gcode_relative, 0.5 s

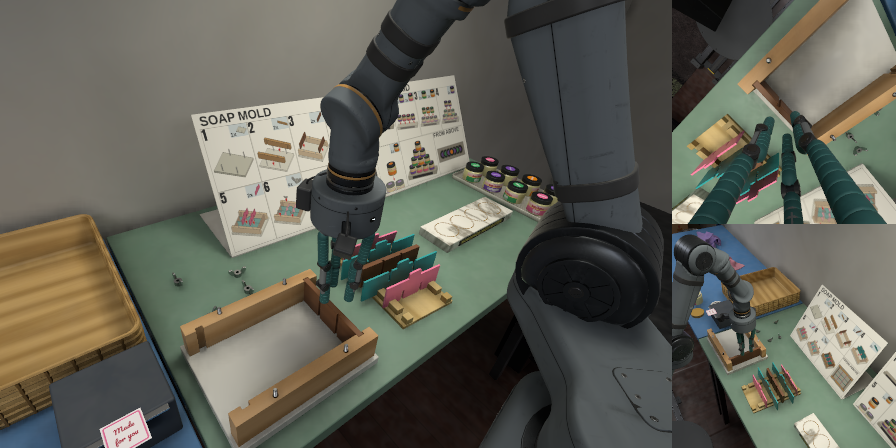R 439 -100 100, 1 0 -100, 13 99 1, 30. Base. Camera 163 255 539, 52 -64 -57, -74 -67 8

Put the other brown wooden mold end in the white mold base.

G91 G1 X8.3 Y-88.5 Z14.4 A0.0 B0.2 C39.9 S30.5
